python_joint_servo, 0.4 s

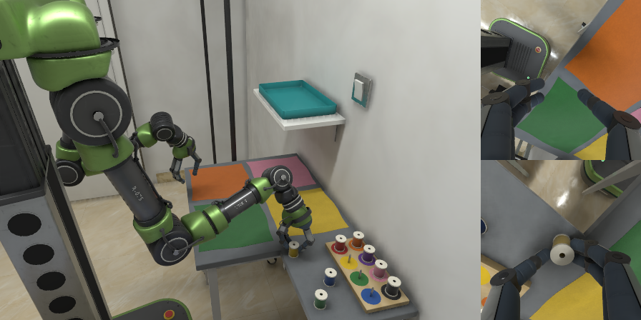R joints -8 8 96 -36 -86 -117, 545 -217 43, 0 0 -100, -53 85 0, 26, tips 0 -22 146, 12 21 147, -12 22 146. L joints -17 -26 144 -23 -84 -147, 328 191 132, 0 0 -100, 94 34 0, 46, tips 0 32 146, 12 -31 147, -12 -31 147. Torso joints 620. Base. Camera 106 -830 777, 34 80 -50, 91 -41 -3
right.servo_j([-0.147, 0.139, 1.678, -0.627, -1.506, -2.047])
right.gripper.move(0.026)
right.move_thumb(0.000, -0.022, 0.146)
right.move_index(0.012, 0.021, 0.147)
right.move_middle(-0.012, 0.022, 0.146)
left.servo_j([-0.293, -0.462, 2.505, -0.400, -1.461, -2.573])
left.gripper.move(0.046)
left.move_thumb(0.000, 0.032, 0.146)
left.move_index(0.012, -0.031, 0.147)
left.move_middle(-0.012, -0.031, 0.147)
torso.move(0.620)
base.move(0.000, 0.000, 0.000)

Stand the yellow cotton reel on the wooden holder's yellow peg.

right.gripper.move(0.010)
right.move_thumb(0.000, -0.017, 0.144)
right.move_index(0.012, 0.017, 0.146)
right.move_middle(-0.012, 0.019, 0.146)
left.gripper.move(0.047)
left.move_thumb(0.000, 0.033, 0.146)
left.move_index(0.012, -0.031, 0.146)
left.move_middle(-0.012, -0.031, 0.146)
